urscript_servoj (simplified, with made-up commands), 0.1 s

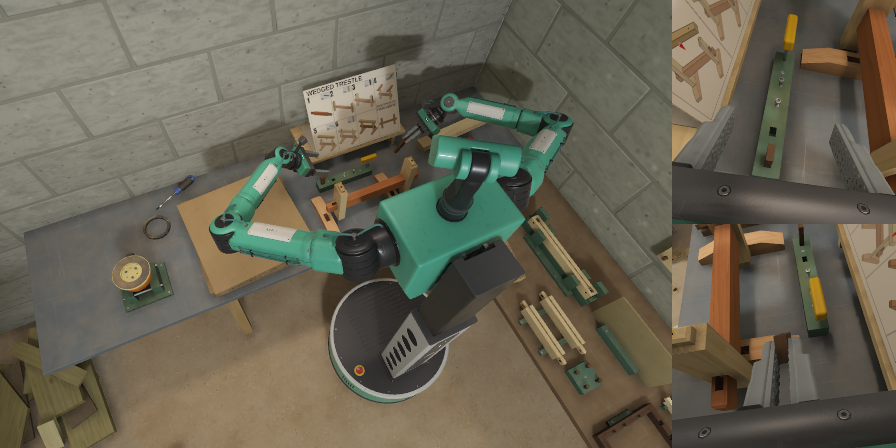R joints 64 65 -81 102 125 -54 106, 543 -248 224, 1 77 -64, 100 0 0, 9. L joints 65 46 -85 92 -56 45 -71, 597 104 188, 0 -81 -58, -100 0 0, 82. Torso joints 719. Base. Camera -286 532 1527, 41 -24 -88, -43 -90 5
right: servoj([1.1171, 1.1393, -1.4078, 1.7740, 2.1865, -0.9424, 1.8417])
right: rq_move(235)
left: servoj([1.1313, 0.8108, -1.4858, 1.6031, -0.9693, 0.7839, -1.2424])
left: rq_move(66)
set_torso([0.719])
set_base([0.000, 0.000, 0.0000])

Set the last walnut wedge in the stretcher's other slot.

right: servoj([1.1200, 1.1356, -1.4095, 1.7738, 2.1820, -0.9428, 1.8475])
right: rq_move(255)
left: servoj([1.1283, 0.8127, -1.4828, 1.6005, -0.9653, 0.7858, -1.2483])
set_base([-0.001, -0.005, -0.0155])
